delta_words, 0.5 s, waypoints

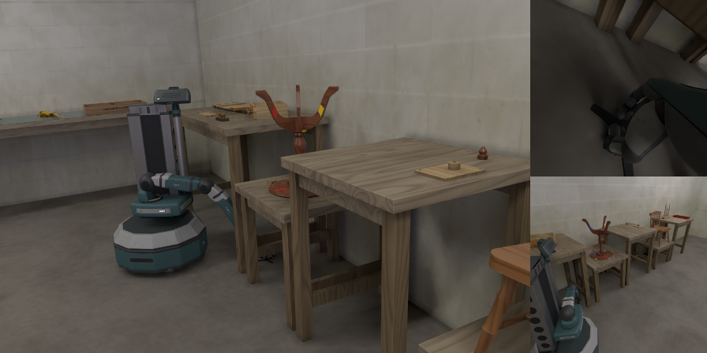R -53 1158 2359, 6 98 17, 95 0 -33, 6, tips 18 31 107, 18 59 108, 7 44 66. Base. Camera 1154, -2 26 97, 100 6 0

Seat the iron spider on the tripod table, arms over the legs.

R left 1 up 8 away 1 close 6t499502497i501493496m500501497 B500500500
